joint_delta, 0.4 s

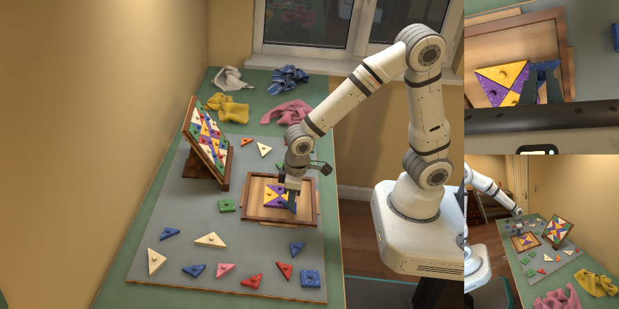R joints -17 15 123 -1 43 22, 457 118 69, 0 -1 -100, 9 100 -1, 12. Torso joints 451. Base. Camera 522 1093 925, 10 -81 -58, -99 -13 2

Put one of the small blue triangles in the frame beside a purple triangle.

R501518511500469497495
